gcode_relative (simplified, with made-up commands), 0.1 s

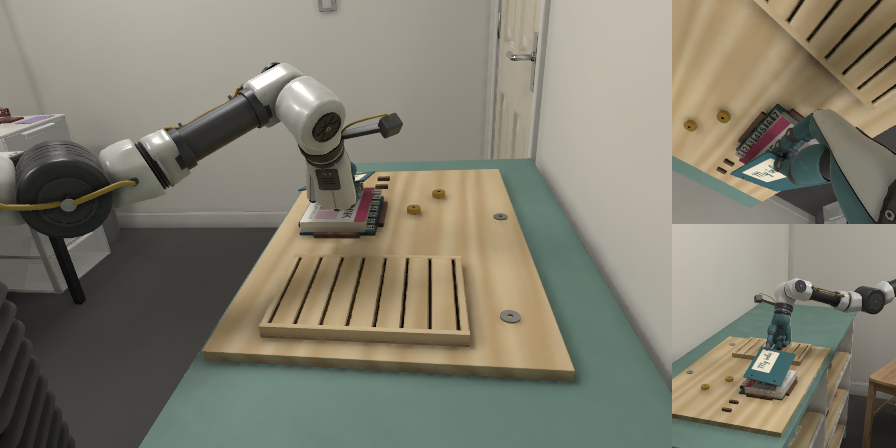R 755 3 113, 50 82 -29, -15 -25 -96, 0, tips 14 42 124, 25 52 126, 7 54 125, -10 43 56, -22 42 51. Base. Camera 478 -728 404, 29 86 -43, 93 -35 -9

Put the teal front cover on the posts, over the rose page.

G91 G1 X-0.6 Y0.1 Z-1.6 A0.4 B1.0 C-0.2 S0.0
